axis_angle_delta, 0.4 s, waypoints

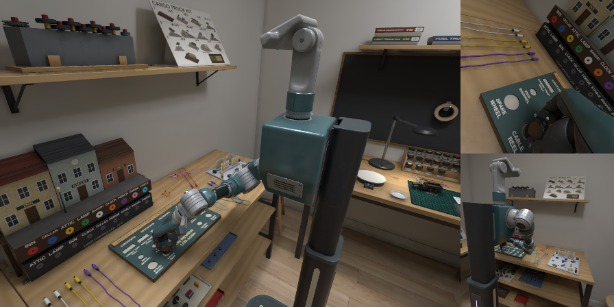R 383 254 38, 2 0 -100, 87 49 1, 10, tips 14 29 124, 15 62 126, 6 45 64, -10 43 56, -22 41 52. Base. Camera -118 651 680, 48 -78 -40, -85 -53 2

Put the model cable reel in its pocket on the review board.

position: 0.0 0.0 -0.2; rotation: -0.31 0.93 -0.19 0.1; gripper: 0.0; thumb: 0.1 0.6 -0.1; index: 0.1 -0.6 -0.2; middle: 0.0 -0.1 0.0; ring: 0.0 0.0 0.0; little: 0.0 0.0 0.0
base: 0.0 0.0 0.0
